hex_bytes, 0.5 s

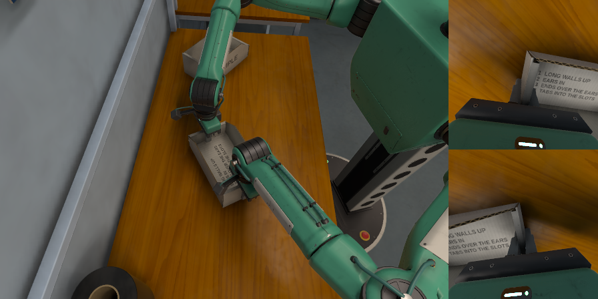R -36 774 545, 0 100 -1, -46 1 89, 9. L 77 756 333, -1 100 -1, -46 0 89, 10. Base. Camera 789, 2 84 54, 100 -3 0

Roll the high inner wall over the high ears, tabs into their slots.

800800800800800800EF37FF8048E6800800800ED7800800800
